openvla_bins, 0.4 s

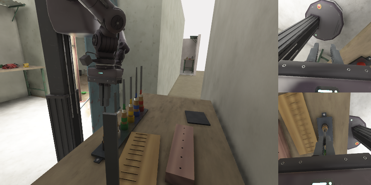R -123 37 495, -5 98 18, -94 -11 32, 5. L -194 -71 1036, -22 97 5, 97 21 11, 30. Base. Camera 379, 2 -96 -28

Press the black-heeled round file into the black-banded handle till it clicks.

128 111 123 128 128 128 0 128 128 127 128 128 128 69 128 128 128
